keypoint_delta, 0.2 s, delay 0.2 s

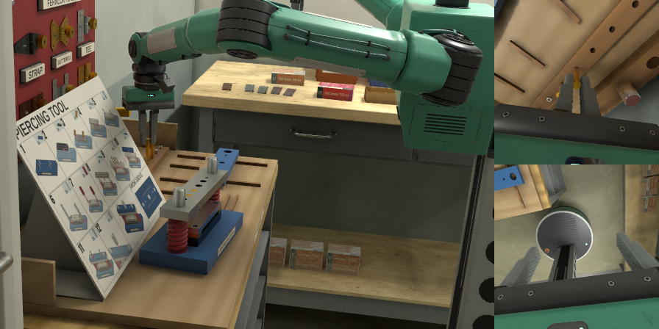R 139 226 1874, 0 100 -1, 16 1 99, 110. L -198 471 1600, 1 100 0, -92 1 -39, 10. Base. Camera 566, 2 31 95, 100 -6 0

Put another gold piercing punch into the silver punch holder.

R500500500 L520457448509501504490501497
